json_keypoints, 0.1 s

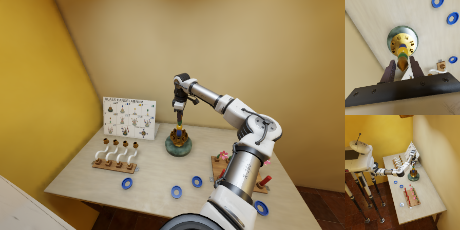R 762 188 1049, 0 0 -100, -100 -9 0, 38. Base. Camera 250 32 1482, 73 29 -62, 37 -93 0
{"arm": {"points": [761.4, 188.5, 1168.6, 790.5, 191.0, 1048.7, 733.0, 185.8, 1048.5]}, "base": [0.0, 0.0, 0.000]}

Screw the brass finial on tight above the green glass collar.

{"arm": {"points": [761.2, 188.5, 1168.4, 785.3, 204.9, 1048.5, 737.8, 172.2, 1048.3]}}
